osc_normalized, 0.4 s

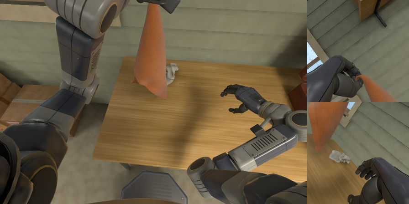R 453 -270 1001, 36 21 -91, 78 46 42, 54, tips 15 12 124, 21 82 126, 4 81 125, -13 82 121, -28 84 110. L 519 67 1347, 68 -11 -73, -72 9 -69, 0, tips 18 -46 121, 20 -62 126, 4 -57 124, -12 -54 122, -27 -56 109. Base. Head 6 57. Camera 103 7 1502, 54 5 -84, 10 -99 0

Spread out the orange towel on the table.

[0.000, 0.000, 0.000, 0.000, 0.000, 0.000, -0.12, 0.000, 0.000, 0.000, 0.000, 0.000, 0.000, 0.000, 0.000, 0.000, 0.000, 0.000, 0.000, 0.000, 0.000, 0.000, 0.007, -0.023, 0.078, 0.005, -0.030, -0.051, 1.00, 0.000, 0.000, 0.000, 0.000, 0.000, 0.000, 0.000, 0.000, 0.000, 0.000, 0.000, 0.000, 0.000, 0.000, 0.000, 0.000, 0.000, 0.000, 0.000, 0.000]
